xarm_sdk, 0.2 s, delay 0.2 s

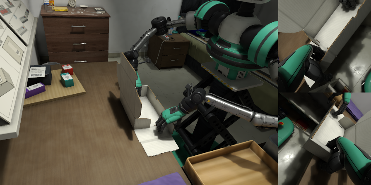R 475 -128 780, 3 -8 -100, 0 100 -8, 31, tips 15 24 124, 21 69 126, 4 69 125, -12 70 121, -28 72 109. L 404 156 786, -15 1 -99, -92 37 15, 57, tips 15 -11 124, 22 -82 126, 4 -83 126, -12 -83 121, -28 -85 109. Base. Camera 823 692 1402, -34 -75 -56, -93 34 11
right.set_servo_cartesian([474.7, -127.5, 780.1, -175.4, 1.5, -179.8])
right.set_gripper_position(271)
right.move_thumb(14.6, 23.8, 123.9)
right.move_index(21.2, 69.4, 126.0)
right.move_middle(4.4, 69.5, 124.8)
right.move_ring(-12.1, 70.1, 121.3)
right.move_little(-27.7, 72.1, 109.3)
left.set_servo_cartesian([403.8, 156.2, 785.7, 171.6, -2.6, -111.6])
left.set_gripper_position(505)
left.move_thumb(14.6, -10.7, 124.3)
left.move_index(21.5, -82.5, 125.6)
left.move_middle(4.5, -82.9, 125.8)
left.move_ring(-12.2, -83.3, 121.4)
left.move_little(-27.8, -85.1, 109.1)
base.move(0.0, 0.0, 0.0)

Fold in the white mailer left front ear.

right.set_servo_cartesian([474.8, -129.7, 770.8, -174.7, 1.6, -179.9])
right.set_gripper_position(294)
right.move_thumb(14.6, 23.6, 123.7)
right.move_index(19.9, 75.0, 126.8)
right.move_middle(4.4, 69.9, 124.5)
right.move_ring(-12.0, 69.5, 121.2)
right.move_little(-27.7, 71.7, 109.3)
left.set_servo_cartesian([412.3, 157.8, 779.5, 169.4, -2.6, -112.4])
left.set_gripper_position(279)
left.move_thumb(14.6, -25.0, 124.4)
left.move_index(20.8, -71.8, 125.7)
left.move_middle(3.6, -71.8, 125.6)
left.move_ring(-12.2, -73.5, 121.5)
left.move_little(-27.8, -74.7, 109.2)
